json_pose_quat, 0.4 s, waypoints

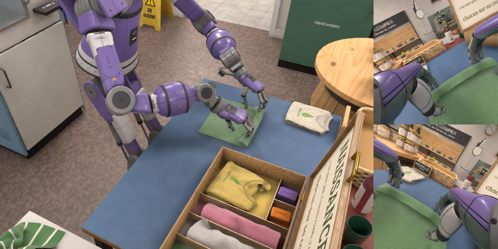R 549 -69 839, 20 17 -96, 97 9 21, 46, tips 15 17 124, 21 77 125, 3 77 126, -13 78 122. L 549 82 840, 20 -17 -96, -97 8 -22, 44, tips 15 -17 125, 21 -76 125, 4 -77 126, -12 -77 122. Base. Camera 787 -1004 1699, -33 67 -66, 89 45 0
{"right": {"position": [0.549, -0.069, 0.839], "rotation": [0.015, 0.663, 0.737, 0.132], "gripper": 0.046, "thumb": [0.015, 0.017, 0.124], "index": [0.021, 0.077, 0.125], "middle": [0.003, 0.077, 0.126], "ring": [-0.013, 0.078, 0.122]}, "left": {"position": [0.549, 0.082, 0.840], "rotation": [0.017, -0.664, 0.736, -0.132], "gripper": 0.044, "thumb": [0.015, -0.017, 0.125], "index": [0.021, -0.076, 0.125], "middle": [0.004, -0.077, 0.126], "ring": [-0.012, -0.077, 0.122]}, "base": [0.000, 0.000, 0.000]}

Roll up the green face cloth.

{"right": {"position": [0.551, -0.067, 0.841], "rotation": [0.018, 0.662, 0.737, 0.135], "gripper": 0.050, "thumb": [0.015, 0.015, 0.124], "index": [0.021, 0.079, 0.125], "middle": [0.004, 0.080, 0.126], "ring": [-0.013, 0.080, 0.122]}, "left": {"position": [0.550, 0.080, 0.842], "rotation": [0.019, -0.663, 0.735, -0.137], "gripper": 0.051, "thumb": [0.015, -0.013, 0.125], "index": [0.021, -0.079, 0.125], "middle": [0.004, -0.079, 0.126], "ring": [-0.012, -0.081, 0.122]}}
